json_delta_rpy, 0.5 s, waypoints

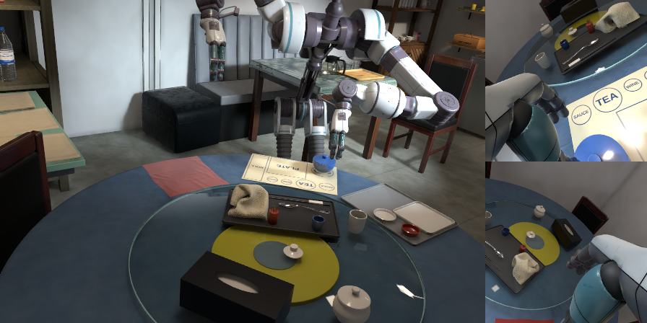R 529 -560 442, 0 0 -100, 100 0 0, 119, tips 21 -14 152, 30 130 154, 6 130 155. L 484 -46 123, 1 -1 -100, -97 22 -1, 73, tips 21 -12 153, 30 -105 155, 6 -105 155. Base. Camera 1977 -734 794, -88 19 -43, 16 98 9

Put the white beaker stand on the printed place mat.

{"right": {"position": {"x": 0.1, "y": 0.2, "z": 0.2}}, "left": {"position": {"x": 199.8, "y": 59.2, "z": -5.2}, "rotation": {"roll": -0.1, "pitch": 0.1, "yaw": 22.2}, "grip": 0.80, "thumb": {"thumb_x": 0.2, "thumb_y": 11.8, "thumb_z": 0.0}, "index": {"index_x": 0.0, "index_y": -10.0, "index_z": 0.0}, "middle": {"middle_x": 0.0, "middle_y": -10.0, "middle_z": 0.0}}, "base": {"forward": 0.1, "left": 0.1, "turn_left": 0.0}}
